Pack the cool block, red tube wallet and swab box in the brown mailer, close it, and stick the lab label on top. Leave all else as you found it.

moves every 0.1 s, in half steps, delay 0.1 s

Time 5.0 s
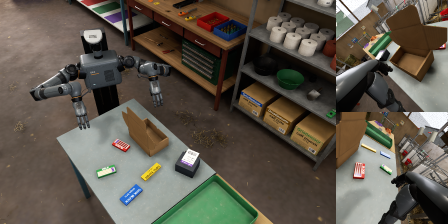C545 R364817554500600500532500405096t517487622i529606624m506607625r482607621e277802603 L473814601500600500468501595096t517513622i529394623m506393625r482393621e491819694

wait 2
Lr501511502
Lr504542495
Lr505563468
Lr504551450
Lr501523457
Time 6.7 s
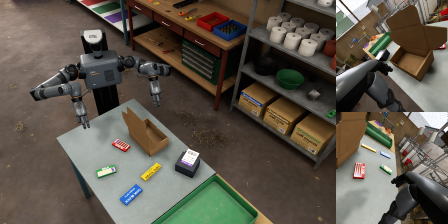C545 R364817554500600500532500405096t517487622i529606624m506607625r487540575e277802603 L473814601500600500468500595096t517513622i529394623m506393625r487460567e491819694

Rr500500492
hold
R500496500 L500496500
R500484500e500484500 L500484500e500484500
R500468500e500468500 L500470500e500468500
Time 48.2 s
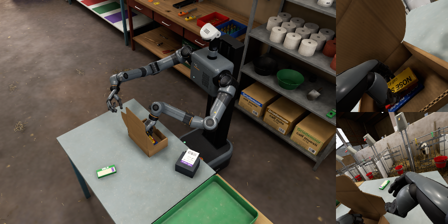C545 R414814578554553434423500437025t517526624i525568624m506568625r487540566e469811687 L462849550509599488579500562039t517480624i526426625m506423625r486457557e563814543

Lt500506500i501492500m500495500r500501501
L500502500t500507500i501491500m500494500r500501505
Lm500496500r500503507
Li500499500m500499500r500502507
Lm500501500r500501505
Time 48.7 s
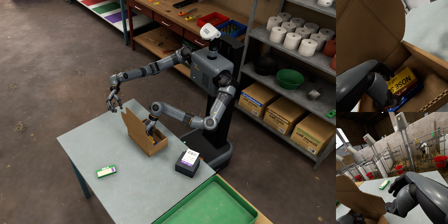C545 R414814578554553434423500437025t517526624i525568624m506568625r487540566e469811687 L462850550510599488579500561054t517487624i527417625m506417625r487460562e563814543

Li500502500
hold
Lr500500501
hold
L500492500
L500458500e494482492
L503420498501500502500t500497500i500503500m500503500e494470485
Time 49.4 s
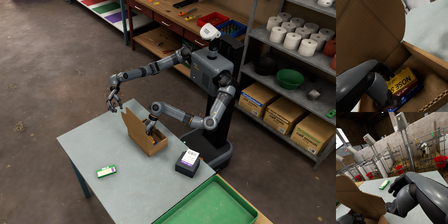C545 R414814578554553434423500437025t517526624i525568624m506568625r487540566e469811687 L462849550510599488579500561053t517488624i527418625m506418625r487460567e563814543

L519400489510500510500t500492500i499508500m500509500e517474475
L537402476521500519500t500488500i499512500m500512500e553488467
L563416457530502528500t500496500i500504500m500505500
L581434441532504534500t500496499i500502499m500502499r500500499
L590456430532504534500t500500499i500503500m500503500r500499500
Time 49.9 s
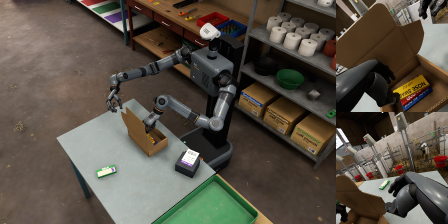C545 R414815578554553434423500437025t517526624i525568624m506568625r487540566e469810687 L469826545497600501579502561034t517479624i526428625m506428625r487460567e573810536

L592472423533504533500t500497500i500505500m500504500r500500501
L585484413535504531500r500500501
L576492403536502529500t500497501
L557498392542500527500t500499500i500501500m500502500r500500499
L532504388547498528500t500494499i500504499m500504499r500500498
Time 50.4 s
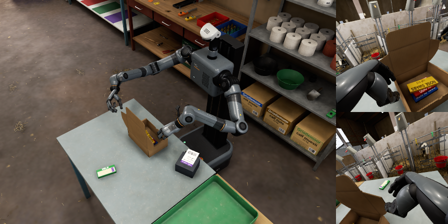C545 R414814578554553434423500437025t517526624i525568624m506568625r487540566e469810687 L493818522466587535580507560028t517476624i525432625m506432624r487460567e611816537

L492508394549496526500t500499500i500499500m500500501r500500499
L453512408546496526500i500499500m500499500r500500501
L427510437536498523500r500500501
L423508465527498517500
L449504488514498509500
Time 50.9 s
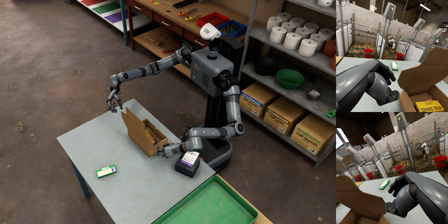C545 R414814578554553434423500437025t517526624i525568624m506568625r487540566e469810687 L486819500449559563578501563025t517474624i525432624m506433624r487460567e599818537

hold
L500498503
hold
hold
hold
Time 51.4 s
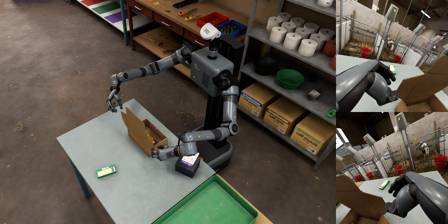C545 R414814578554553434423500437025t517526624i525568624m506568625r487540566e469810687 L480819498446553566577500563026t517475624i525432624m506432624r487460567e593818537

R514514482 L484514519
R533528464e507514493 L470528537
R540536456e509516491 L464536546
R533534461t500503500i500498500m500497500 L466534542t500497500i500502500m500502500
R522522476t500506500i500496500m500495500 L478520528t500494500i500504500m500505500
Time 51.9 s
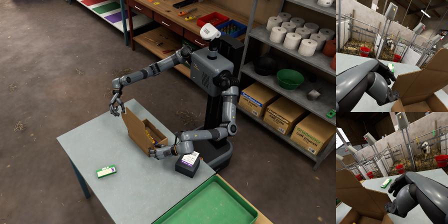C545 R419819572554553434423500437025t517526624i525568624m506568625r487540566e471813686 L475824504446553566577500563026t517475624i525432624m506432624r487460567e591821539

R509508491m500495500 L493506510
Rt500505500i500496500m500495500 Lt500495500i500504500m500505500
Rt500504500i500496500m500495500 Lt500496500i500504500m500505500
Rt500504500i500496500m500495500 Lt500496500i500504500m500505500
Rt500504500i500496500m500495500 Lt500496500i500504500m500505500
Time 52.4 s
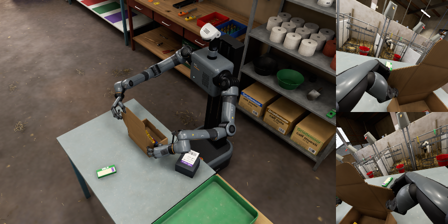C545 R422822568554553434423500437012t517533624i525562624m506561625r487540566e472814684 L472827508446553566577500563013t517468624i525438624m506439624r487460567e590823540

Rt500504500i500496500m500495500 Lt500495500i500504500m500505500
Rt500504500i500496500m500495500 Lt500495500i500504500m500505500
Rt500504500i500496500m500495500 Lt500495500i500505500m500505500
Rt499500500i500496500m500499499 Lt500500499i500505500m500500499
Ri500495500m500500499 Lt500500499i500505500m500500499
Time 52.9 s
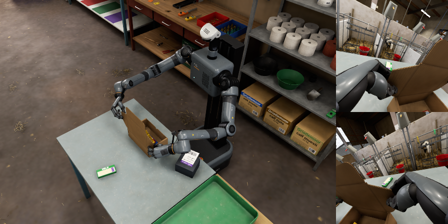C545 R422822569554553434423500437001t517537624i524556625m506554626r487540566e472814685 L472827508446553566577500563001t517462624i524445625m506445625r487460567e590823540

Rt500504499i500500499m500497499 Lt500494498i500501499m500504498
Rt501509497i500499499m500495498r500500499 Lt501488497i500502498m500506498r500500497
Rt502513496i500498498m500493497r500500497 Lt502485496i500503498m500507498
Rt502513496i500495499m500492497 Li500505498r500500497
Ri500495498r500500497 Lt501488496m500507497r500500497
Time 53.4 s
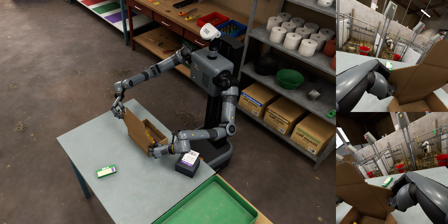C545 R422822568554553434423500437000t517539623i524555624m506554625r487540564e472814684 L472827508446553566577500563000t517460624i524445624m506446625r487460564e590823540

R502500503500506500500t501512496r500500497 L503500500500494500500r500500497
R513502511502528499500m500493496r500500497 L510502507500472497500r500500497
R525502517503550500500r500500497 L519504519500450497500e554544537
R535502517500560500500e543556545 L522504526499440498500m500508496r500499497e543562560
R538502512498562501500i500497499m500491496r500501497e557570513 L517504530500438500500e515572578
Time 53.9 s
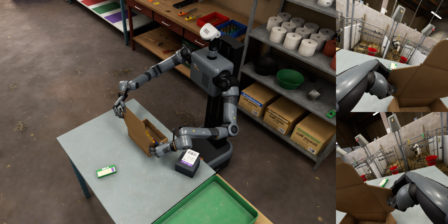C545 R425822571536554424410500457000t517539624i524554624m506554625r487540560e477822693 L474827510432554551560500580000t517460624i524446624m506445625r487460560e599831547

R541502505497560500500 L511504532501438502500
R543504501499560498500 L510504537501440504500t503489496r500499498
R546506496499556498500t503511496m500490495r500501499 L506506543501446504500
R549508492497550500500 L502508543502452506500
R545510487497542500500 L497510540502458506500e474524570
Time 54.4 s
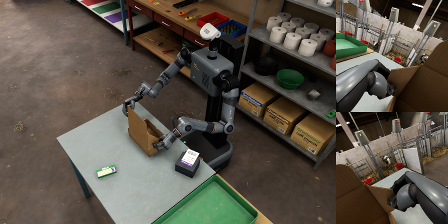C545 R434822572492553416400500510000t517540623i524554624m506554625r487542557e495838684 L477827517415551509511501599000t517460623i524445624m506445625r487458557e593847572

R543512484499534498500 L494512539500466507500e489512543
R538512480500522500500 L489512535500478507500e495508524
R532512477500512500500e512504476 L485512531500488507500e495504514
R526510474e500496483 L482510526e497500502
R522512472500500497500e492494486 L479512525501500502500e498498497
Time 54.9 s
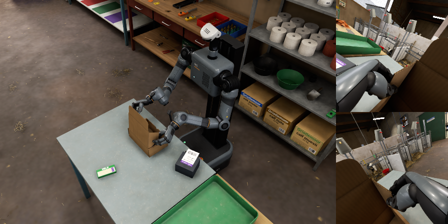C545 R443823570471552419406499533000t518538624i524556624m506554625r487542557e501841676 L477828524412545487486501599000t518461624i524443625m506445625r487458556e591848578

R516512474 L479512522501504504500t499489497r500499500e499500498
R515514479t499512496r500501499 L482514520502506506500e505502506
R518520487499494498500 L488520521501506512500e515506517
R521526495 L492528520500504517500t500487495m500510496e525508521
R517528500498488497500 L499530518501500519500e529506516
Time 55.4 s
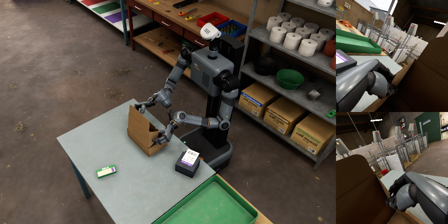C545 R445825568469551420406499535006t519537624i525562626m506556626r486543556e501841676 L476829526410540485484502599003t518461624i525441625m506442626r486457556e593849580

R511528505499482496500t499509497i499491497m500492496 L502532516502496516500e529502509
R504526509500480497500t500503499i500497499m500498499 L503532510501494514500e522502514
R501524512499482498500t501500500i500501500m500501500 L505530506499492513500e514504519
R499520508499484498500t502500500i500502500m500502500 L506528505500492510500e511504515
R497512507499486498500t502499500i500502500m500503500 L505526504502492506500e508502504
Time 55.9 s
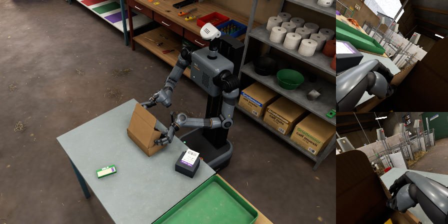C545 R447830572477551417404499526008t517535624i525563626m506557626r486543556e502843685 L478834528406525476476501597000t517459623i525441625m506442626r486457556e598850585

R498506504t501498500i500502500m500503500 L507524503e510498493
R500500500t500494500i500505500m500508500r500499502 L506522501502498499500e513496488
Ri500504499m500508499r500498506 L506522498502500499500e513498491
Rt499496499m500506498r500498507 L506522498
Ri500499499m500501499r500498506 Lt498489496i500506498
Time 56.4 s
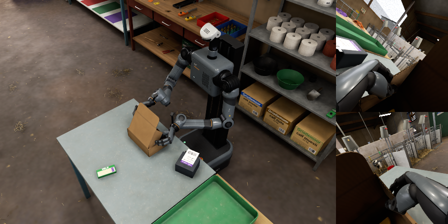C545 R448832573482550415402500520021t518529624i525569625m506566625r487541560e502843688 L480836529406521472472501596000t519460623i524443625m506444626r486457556e600850583

Rt499500500i500497500m500498500r500499505 Lt499488496i499507498
Rt499500500i500496500
hold
R499500498 L502518499
Ri500498499
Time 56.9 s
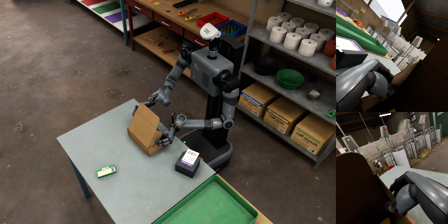C545 R447832573482550415402500520020t517529623i525566625m506565625r487540566e502843688 L480836528406522472472501596000t519461624i524444625m506445625r486456556e600850583

Ri500498499
R499502496i500498499
Ri500498500
Ri500498500
hold
Rt500499500m500501500
R518500511t500494500i500505500m500506500 L500516500t500482493i499509496m500510495
R545500534t500488500i501512500m500512500 L500512500t500481493
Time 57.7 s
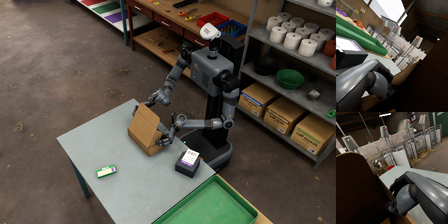C545 R448832573482550415402500521020t517528623i525565625m506565625r487540566e502843688 L480836528406522472472501596000t519461624i524444625m506445625r486456556e600850583

R567492545503498500500t500484500i502519499m500516500e530512545 L500510500m500510495
R578478540504494502500t500484500i502519499m500515500e524508537
R588458525508490504500i501510500e515504517
R594442514511488505500i500502500e503502493
R592424497513484508500e485496466
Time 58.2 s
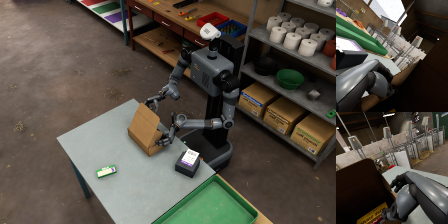C545 R471823583486554417401496514061t517508624i527587624m506585625r487540566e508846695 L480836528407522472472501596000t519460623i524444625m506445625r486456556e600850583

R584414486515478511500e471488440
R565406467519472513500e455476411
R544400451523468515500e443458391
R517398435526466518500e434436382
R493400426527466517500e415408396
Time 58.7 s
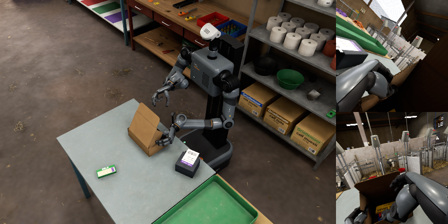C545 R486798573498568426402483487062t517508624i527586624m506586625r487540566e496837671 L480836529407522472472501596000t519460623i524444624m506445625r486456556e600850583

R473406418527466517500e418392411
R458414415527466517500e438390421
R446440408529466516500e457402435
R434474402531466515500e467408447
R430510410528470514500
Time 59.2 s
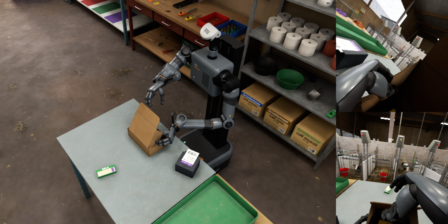C545 R477781553506584447414477455062t517508624i527586624m506586625r487540566e482814654 L480836529407522472472501596000t519460623i524444624m506445625r486456556e600850583

R432540426521476512500
R453556452512484506500
R483558483508490501500
R507556507507496500500
R521550519506500498500
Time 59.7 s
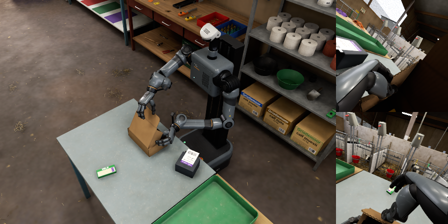C545 R468793541508593463425481437061t517508624i527586624m506586625r487540566e479806649 L480836529407522472472501596000t519460623i524444624m506445625r486456556e600850583

R525550521509502499500
R523556518513502501500
R517562510515502504500t499495500
R510566503516504508500t498494500
R499566496517504510500
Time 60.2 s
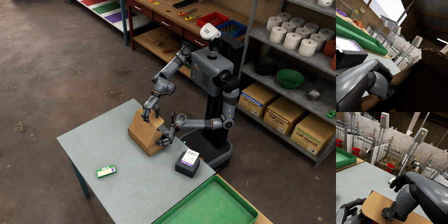C545 R473807546505596473424486436058t518511624i527586624m506586625r487540566e481811652 L480836529407523473472501596000t518461624i524444624m506445625r486456556e600850583

R489562488519502509500t498497500i500498500m500499499
R488548487513502511500t499507500i499493500m500494499 Lt502481492
R491530491501502514500t499512500i499488500m500488500
R494518495493502517500t500512500i499488500m500488500e495506516
R493512497492502520500t500501500i500501500m500502500
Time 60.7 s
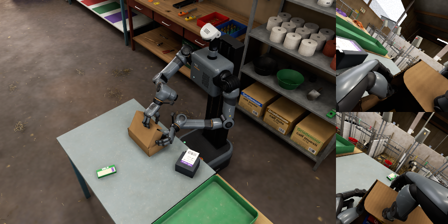C545 R471816544494598479425482437047t517513624i526576624m506577625r487540566e481812651 L480836529407522473472501596000t519460623i524444624m506445625r486456556e600850583

R495512496494502519500t500504499i500502500m500503499r500500499
R495514496495502516500i500503500r500501498
R495510496495502511500t500504500r500500497
R493508497r500500498
Rm500499500r500500498
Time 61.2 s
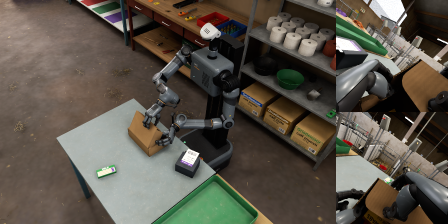C545 R471817543482595476427471438048t517514623i526579625m506580624r487540564e481813653 L480836529407522473472501596000t519460623i524444624m506445625r486456556e600850583

hold
hold
hold
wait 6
Rt500506500i500496500m500496500
hold
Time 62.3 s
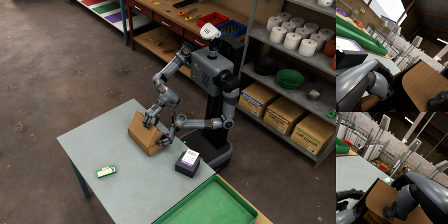C545 R471818543482595476427471439047t517515624i526579625m506579624r487541562e481813653 L480836529406522473472501596000t519460623i524444624m506445625r486456556e600850583

Ri500496500
hold
hold
L499506498t501490497i500504499m500505498
L499502498t500499500i500501500m500501500
Lt500501500i500499500m500499500
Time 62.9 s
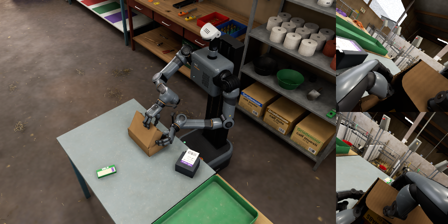C545 R471818543482595476427470439042t517517624i526576625m506576624r487541562e481813653 L480836529407523472472501596001t519461624i524444625m506444626r486456556e600850583

Rt500504499 Lt500501500i500498500m500498500
Rt500507499i500496500m500497500 Lt500501499m500498499
L504502502t500502500i500497500m500497500
Rm500497500 L524502520t499508500i501493500m500492500r500502503
L546500536t498508500m500493500r500501504
L559496534500502500500t498505500r500502508e564498520
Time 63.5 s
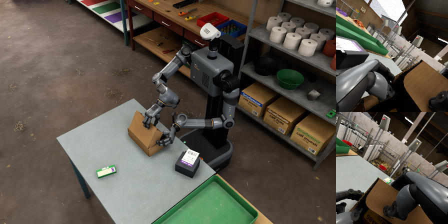C545 R471818543482595476427470439041t517517623i526574625m506575624r487541562e481813653 L484836531407523473472500596013t519467624i525438625m506438625r487458558e606850587

L563488516500506500500i500499500m500499499r500500507
L563474474500514500500r500501506
L561462438501522502500e580468450
L561456421501524502500r500501501e584452429
L558458426500522500500e578444431
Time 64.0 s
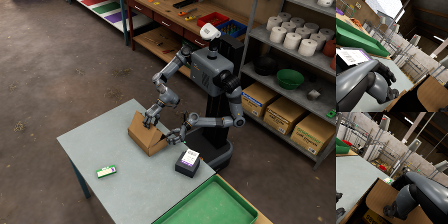C545 R471818543482595475427470439040t517518623i526575625m506575624r487541562e481813653 L500830527404522485484500599019t517471624i525435625m506436624r487459567e626843579

L534472455500514500500
L511490485
L499498498
hold
R498506501498500501500 L503502500496500498500t500503500i500498500m500497500
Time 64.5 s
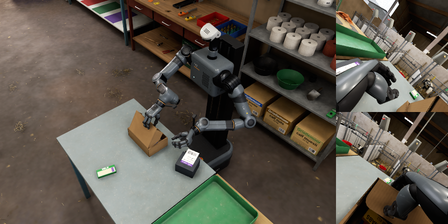C545 R471818543482595475427470439040t517518623i526575625m506575624r487541562e481813653 L506825519403523493493500600019t517471624i525435625m506436624r487460567e633838573

R507516510491502511500 L522504499480504482500t500508500i501492500m500492500
R517530517482502523500 L543506501462506468500t500512500i501488500m500488500e555456484
R525542524475502530500 L558508505455506461500m500491500e569444490
R526552526470500537500 L566510506453508460500e573440502
R522558524468500538500 L571510506453508460500e574436513
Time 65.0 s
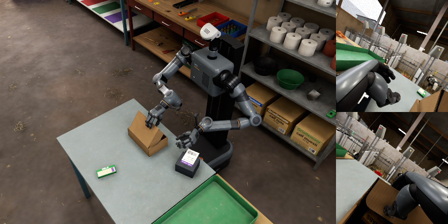C545 R475823546465586462434449445039t517519623i526575625m506575624r487541562e482821663 L517827520410542488500528596041t517482624i526424625m506424624r487460567e646827572

R520560520470500534500 L574514506455508461500e569436524
R515552514476500528500 L571518503455508461500e561442533
R509540509484500519500t501503499 L567522501455508461500e551452540
R504522505505500494500t500501500i500499500m500499500 L561526495453508460500e538462539
R504506505527500468500t500499500i500501500m500501500 L551530492456508463500e526474536
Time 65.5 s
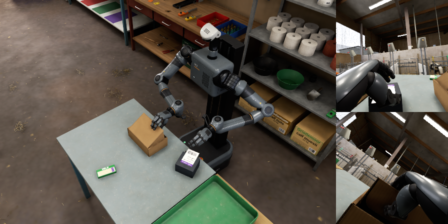C545 R479833550446565447450425458040t517519623i526575625m506575624r487541562e484827670 L536833520428563470523562575043t517483624i526423625m506423624r487460567e662812580

R504496505535500457500t500499500i500501500m500501500 L530522493474504477500
R506496505535498457500t500499500i500502500m500502500e501490474 L510510497
R509506506532498462500t500498500i500501500m500501500e500490476
R510514507527500468500t500495500i501506500m500504500r500500501
R511518509523500474500t500491500i501511499m500508499r500500503
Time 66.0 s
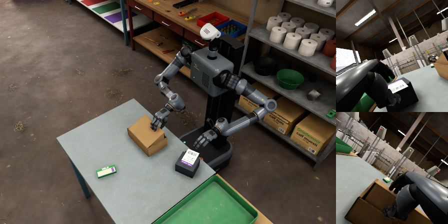C545 R481834552475592470429462441048t517515623i526578625m506581625r487541562e485825664 L542836519437567461534569563043t517483624i526423625m506423624r487460567e663811583

R510518507518500477500i501508499m500508499
R509524506513500483500r500500503
R506530505507500493500i500499500m500502500
R502532503502500499500
R501530502497500502500m500498500
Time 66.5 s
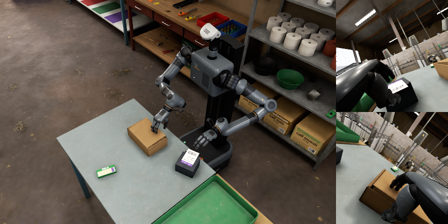C545 R484840555489598482425479437065t517507623i527587624m506591624r487541566e487826663 L542836519437567461534569564043t517483624i526423625m506423624r487460567e663811583

R501520502m500497501
Rm500496501
Rm500494501
Rm500493501
Rm500492501 L498504497
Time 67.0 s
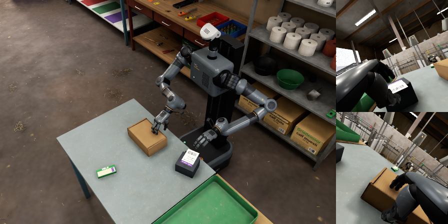C545 R484843555487597480426477437065t516507623i527586624m506592624r487541566e487827665 L542836519437567461534569564043t517483624i526423625m506423624r487460567e663811583

Rm500491501 L492516489
L483528480
Rm500490500 L480528472
Rm500489500 L482524471500500500500
Rm500489500 L483514470e482514476
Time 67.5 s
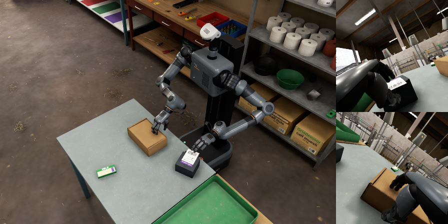C545 R484842555486597479426476438065t516507623i527586624m506591625r487541566e487827665 L538842514436567461534569563043t517483624i526423625m506423624r487460567e659817579

Rm500488500 L484506472t500495500i500503500m500502500e484504472
L491500481t500493500i500505500m500505500e491500481
Rm500488499 L497498492i500505500e498500494
Lt500495500i500505500m500505500e500500497
Rm500488499 Lt500496500i499505500m500505500
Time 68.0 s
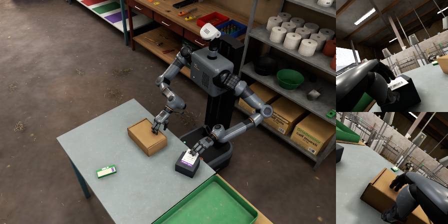C545 R484842555486597479426476437063t516507623i527586624m506588624r487541566e487827665 L536842510437567461534569563031t517476624i526429625m506429624r487460567e657817575

Lt500496500i499505500m500505500
Lt500496500i499506500m500505500
Lt500496500i499506500m500505500
Lt500496500i499506500m500505500
Lt500495500i499506500m500505500
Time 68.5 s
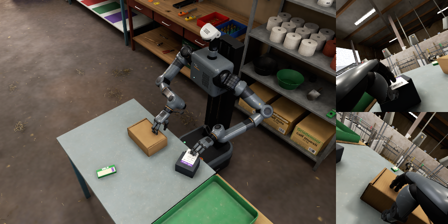C545 R484842555486597479426476437063t516507623i527586624m506587624r487541566e487827665 L536842510437567461534569563017t517470624i525438625m506436624r487460567e657817575

Lt500495500i499506500m500502500
Rm500489500 Lt500495500i499506500m500499500
Lt500495500i499506500
Lt500495500i499506500
Lt500497499i500504499m500502500
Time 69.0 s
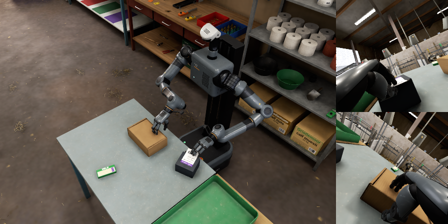C545 R484842555486597479426476437062t516507623i527586624m506586625r487541566e487827664 L536842510436567461534570563008t517464624i524444626m506436625r487460567e657817575

Rm500490499 Lt501494497i500505497m500504498r500500498
Li500505497r500500497
Rm500491499 Lt500495498m500502499r500500497
L500502500i499506497m500502500r500500498
Lt500497499i499507497r500499498
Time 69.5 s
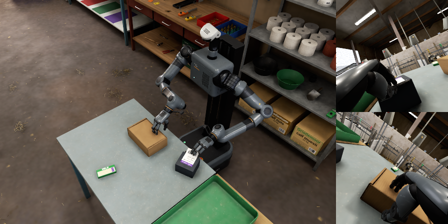C545 R484842555486597479426476437062t516507623i527586624m506585624r487541566e487827664 L536842510436566461534570563002t517461622i524444625m506439623r487460564e657817575

Rm500492500 L500500500t500496499i499508497m500503499r500499498
Rm500493500 Lt500495499r500499498
L501500502t500494498m500503498r500500498
Lt501493498i499508497m500503499r500500498
Lt501492498i499509497m500504499r500500498
